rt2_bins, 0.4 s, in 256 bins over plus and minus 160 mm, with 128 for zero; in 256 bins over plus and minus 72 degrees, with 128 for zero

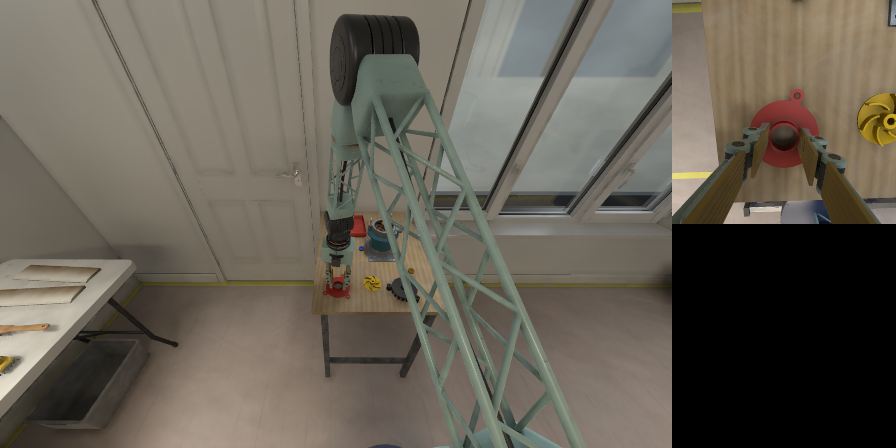R 679 203 30, 0 0 -100, -17 -98 0, 45. Base. Camera 66 210 830, 79 0 -61, 0 -100 0

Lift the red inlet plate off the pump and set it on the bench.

0 128 128 128 128 128 128 167 128 128 128
